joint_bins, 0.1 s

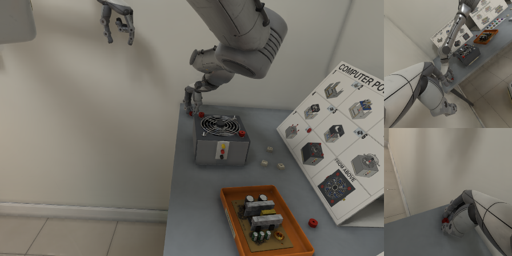R joints 57 14 -73 58 83 -36 -32, 673 70 18, 1 4 -100, 26 96 4, 11, tips 16 37 134, 26 65 136, 7 64 135, -11 44 70. L joints 25 74 -34 136 71 -56 5, 497 256 272, 0 0 -100, -56 83 0, 31, tips 13 -18 134, 16 -84 136, 7 -47 80, -11 -43 71. Torso joints 848. Base. Camera -1 -447 438, 69 52 -50, 63 -77 7

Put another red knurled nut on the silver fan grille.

128 129 128 130 127 128 130 0 128 128 128 128 127 128 128 127 128 128 128 127 128 128 128 128 128 128 128 77 128 128 128 128 128 128 128 128 128 128 128 128 128 128 128 128
